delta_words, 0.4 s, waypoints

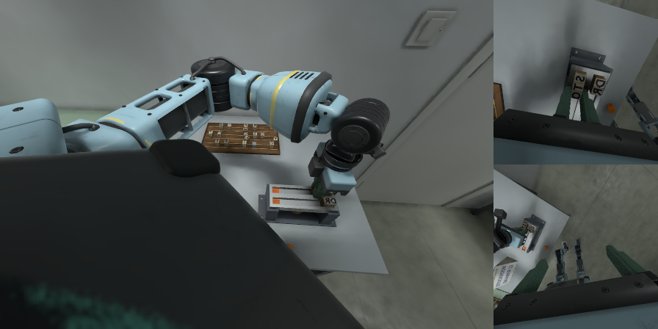R 315 85 -15, 0 100 0, 65 0 -76, 110. L 186 380 220, 0 100 0, -7 0 -100, 17. Base. Head 50 51. Camera 479, 0 78 63, 100 0 0

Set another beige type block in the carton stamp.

L right 0 open 15 B500500500 E499500
